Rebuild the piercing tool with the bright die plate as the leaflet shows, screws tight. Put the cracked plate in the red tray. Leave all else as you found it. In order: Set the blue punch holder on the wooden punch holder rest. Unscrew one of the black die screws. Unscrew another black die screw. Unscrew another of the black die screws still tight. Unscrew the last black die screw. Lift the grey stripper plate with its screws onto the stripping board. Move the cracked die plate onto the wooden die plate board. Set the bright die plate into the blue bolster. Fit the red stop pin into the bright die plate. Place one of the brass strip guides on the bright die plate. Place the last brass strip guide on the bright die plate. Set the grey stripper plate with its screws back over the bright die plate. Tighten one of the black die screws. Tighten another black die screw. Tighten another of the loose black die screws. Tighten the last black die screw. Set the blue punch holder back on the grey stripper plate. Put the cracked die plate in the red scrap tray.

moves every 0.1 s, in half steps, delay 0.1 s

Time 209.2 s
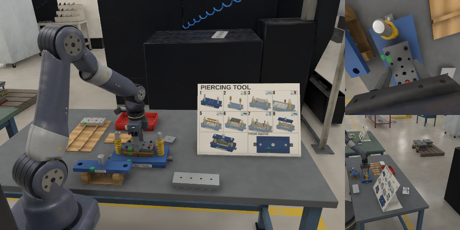C526 R460648485500600499512501599060e423533434

R500486498506500499500
R500484498
hold
hold
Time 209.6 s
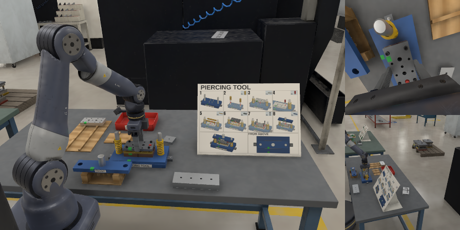C526 R460648485500600502512498599060e423533433

R500490498500500500500
R500494498494500501500
R500496500492500501500
R500496500494500499500
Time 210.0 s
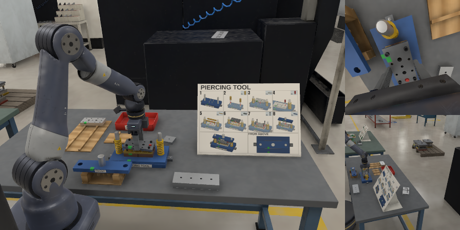C526 R460646485499600499512501599060e423533434

R500496498496500499500
hold
R500496498504500501500
R500496500506500499500
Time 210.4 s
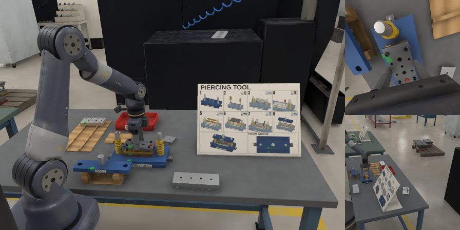C526 R460646485500600497512503599060e423533434

hold
hold
R498494498
hold
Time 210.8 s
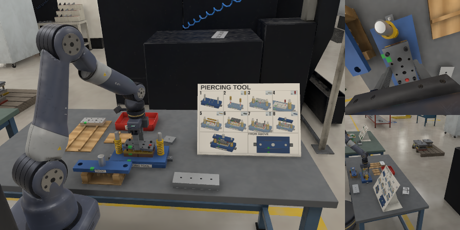C526 R460646485500600499512501599060e423533434

hold
R500494500502500498500
R500492500503500496500
R500492500501500492500
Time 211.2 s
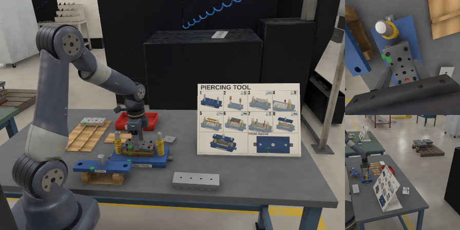C526 R460646485500600500512500599060e423532433

R500490498501500492500
R500492498501500494500
R500492498501500494500
R500494498499500494500
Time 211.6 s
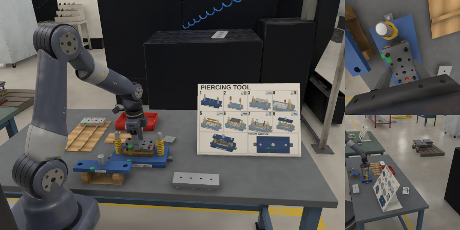C526 R460646485505600500512499599060e421532432

R500494498495500495500
R500496498495500495500
R500496500497500495500
R498496498501500496500
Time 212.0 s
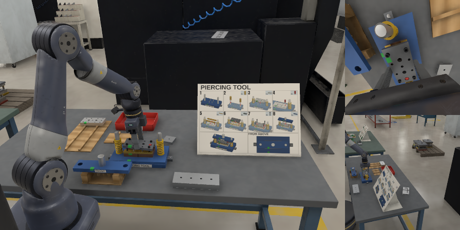C526 R460646485509600498512501599060e420532433

R498496498502500498500
hold
hold
hold
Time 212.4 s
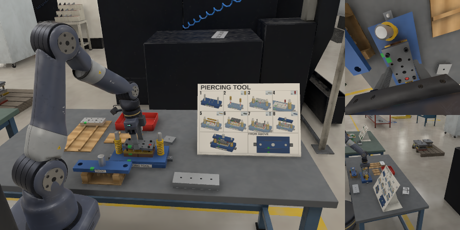C526 R460646485510599498512501599060e420532433

R500494500501500496500
R500494500499500492500
R500492500499500490500
R500490500499500490500
R500486498499500492500
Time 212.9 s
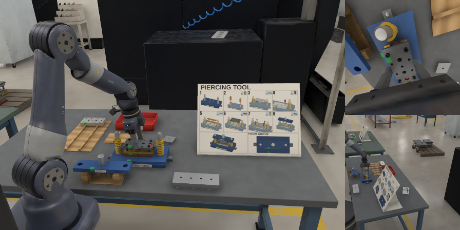C526 R460645485516599498512500599060e418531432

R498484498
R498484498
R500488500
hold
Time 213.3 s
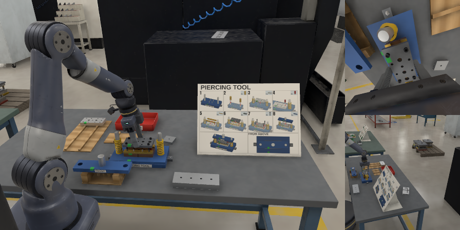C526 R460643485518598497512500599060e417530431

hold
hold
R500482500
R500464500
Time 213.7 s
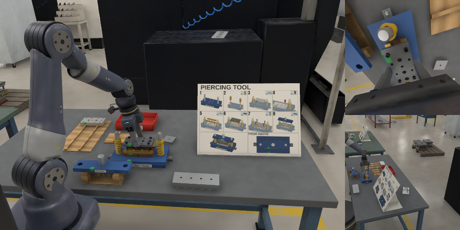C526 R460642485518598497512500599060e417530430

R500442500
R498426498
R496406499
R489396504
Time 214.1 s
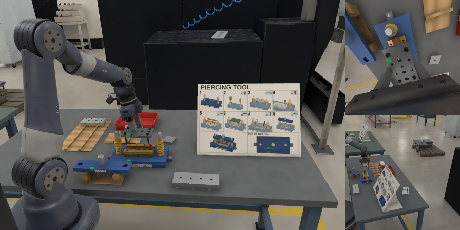C526 R459627485518598497512500599060e413528423

R470404514
R446424520
R421462529
R408500535
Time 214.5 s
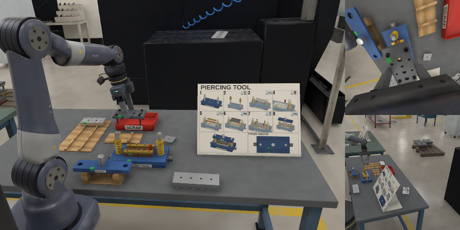C526 R449611489519598498512500599060e407526418

R403526538
R404536536
R404542534
R406540535
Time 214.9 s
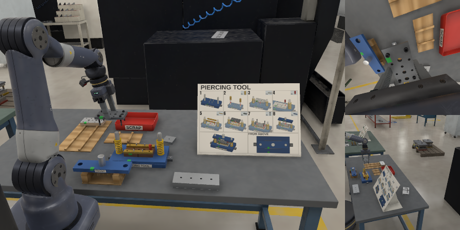C526 R428619498519598497512500599060e405527423

R406540535
R406540537
R406542535
R408542535
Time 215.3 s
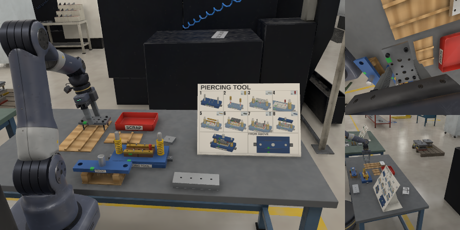C526 R408628506519598497512500599060e400530434

R408540535
R408542535
R419554530
R432566524498502500500
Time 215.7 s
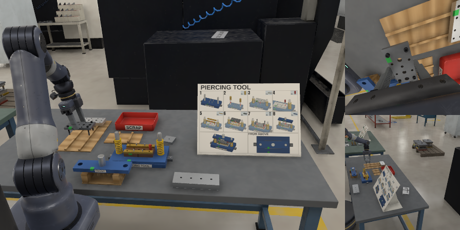C526 R388638514519598497512500599060e392536446

R460562512
R483550504500500502500
R498526500
hold
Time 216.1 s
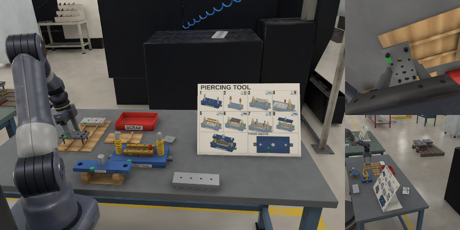C526 R383650516518598496513501599060e388541453

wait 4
R503494496
hold
hold
hold
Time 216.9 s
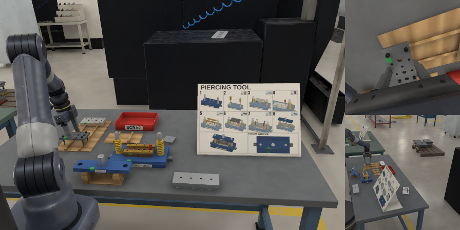C526 R383649516518598496513501599060e389541453

R500512500502498498500
R500530500
R500534498
R502530498
R502522498
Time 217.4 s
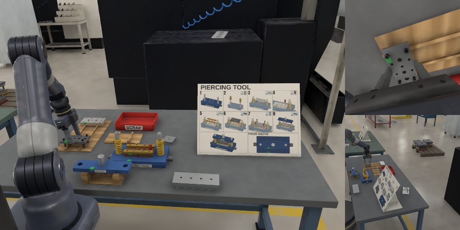C526 R383656516519598497512500599060e387543456

R500516498502500500512
R501506496
hold
R502500498
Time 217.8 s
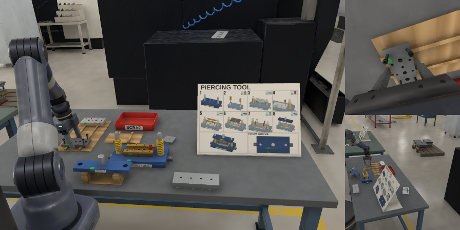C526 R383659516519598498512500599072e387544457

hold
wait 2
R500476498
R504450499
R520428491500500502500
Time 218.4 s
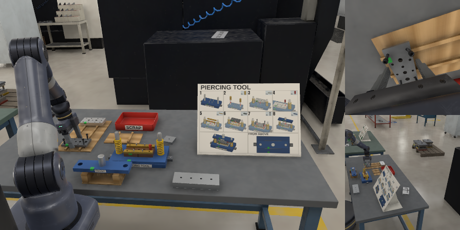C526 R383656516519598498512500599072e388542455

R541422484499500504504
R565434473499500504500
R584450466501500506500
R595460461501500506500
